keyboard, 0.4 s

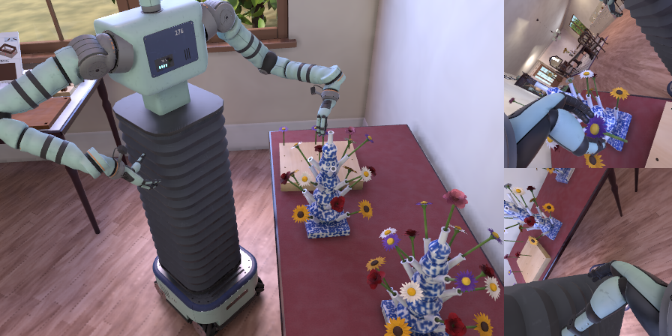R -381 780 1055, 41 22 88, 38 84 -39, 81, tips 13 -10 103, 18 89 104, 3 90 105. L 216 806 1273, 2 98 -19, 38 17 91, 36, tips 13 -14 105, 20 -63 105, 5 -62 105. Base. Camera 1781, -4 60 80, 100 6 0

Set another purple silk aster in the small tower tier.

L> a11 r93 s6 k16 l1 x15
